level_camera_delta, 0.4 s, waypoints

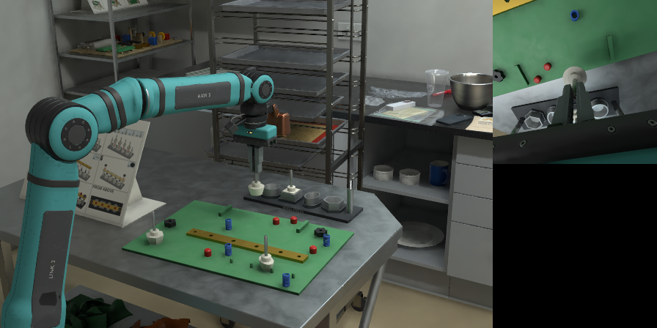R 5 645 1717, 0 100 -1, -84 0 55, 7. Camera 799, -1 35 94, 100 3 0

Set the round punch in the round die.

R539509626501500500493
